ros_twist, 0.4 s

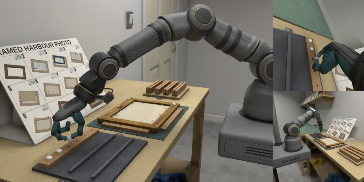R 534 388 37, 0 0 -100, 71 71 0, 3, tips 15 27 90, 15 48 92, 5 37 56. Base. Camera 108 904 352, 39 -88 -27, -91 -40 0

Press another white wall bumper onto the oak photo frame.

twist: {linear: {x: 0.009, y: -0.216, z: 0.016}, angular: {x: 0.00, y: 0.00, z: 0.00}}
gripper: {position: 0.000}
thumb: {thumb_x: 0.000, thumb_y: 0.000, thumb_z: 0.000}
index: {index_x: 0.000, index_y: 0.000, index_z: 0.000}
middle: {middle_x: 0.000, middle_y: 0.000, middle_z: -0.004}
cmd_vel: {linear: {x: 0.000, y: 0.000}, angular: {z: 0.000}}
